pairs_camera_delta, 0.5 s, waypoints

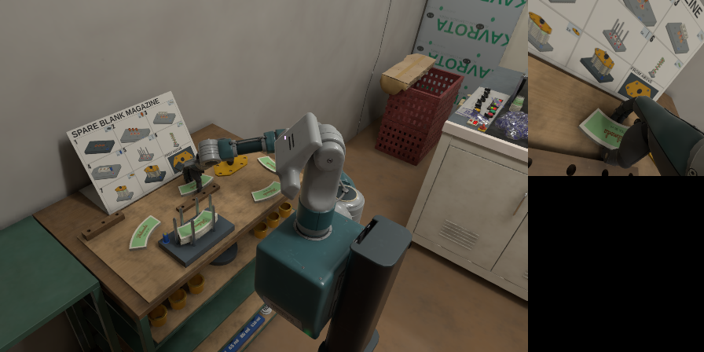R -258 30 1429, -5 79 61, -60 -51 61, 52, tips 15 9 124, 24 74 125, 7 78 125, -10 40 65, -21 39 59. Base. Camera 936, 5 -79 -61

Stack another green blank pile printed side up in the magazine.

position x=+0 y=+1 z=-1 grip=+4 thumb thumb_x=+0 thumb_y=+3 thumb_z=+0 index index_x=+0 index_y=+8 index_z=+0 middle middle_x=+0 middle_y=+4 middle_z=+0 ring ring_x=+0 ring_y=+0 ring_z=+0 little little_x=+0 little_y=+0 little_z=+0 | base forward=+0 left=+0 turn_left=+0.0
